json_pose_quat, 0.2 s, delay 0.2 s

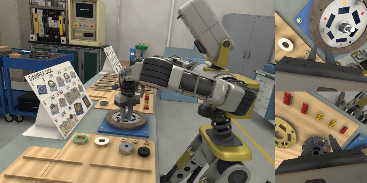R 340 -365 68, 0 0 -100, -57 82 0, 50. L 412 -2 65, 1 0 -100, -82 -57 0, 26. Base. Camera 412 813 457, -5 -95 -30, -100 3 8
{"right": {"position": [0.340, -0.365, 0.068], "rotation": [0.001, -0.298, 0.955, 0.001], "gripper": 0.050}, "left": {"position": [0.412, -0.002, 0.065], "rotation": [0.001, -0.885, 0.465, -0.002], "gripper": 0.026}, "base": [0.000, 0.000, 0.000]}

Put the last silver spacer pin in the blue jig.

{"right": {"position": [0.340, -0.365, 0.069]}, "left": {"position": [0.336, 0.076, 0.050], "rotation": [0.001, -0.886, 0.464, 0.000]}}
